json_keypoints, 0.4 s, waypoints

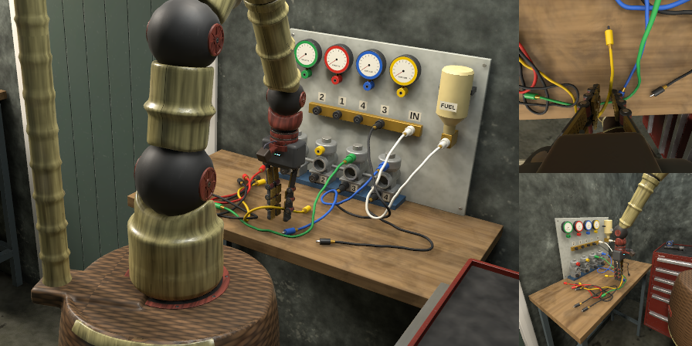R 488 -115 46, 0 0 -100, -38 -93 0, 22. Base. Camera -915 -298 746, 91 15 -39, 18 -98 3
{"arm": {"points": [488.2, -114.7, 165.8, 495.6, -95.5, 45.7, 479.7, -134.7, 45.9]}, "base": [0.0, 0.0, 0.000]}

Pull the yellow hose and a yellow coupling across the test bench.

{"arm": {"points": [510.4, -71.8, 222.6, 515.2, -47.2, 102.6, 508.6, -97.1, 102.6]}}
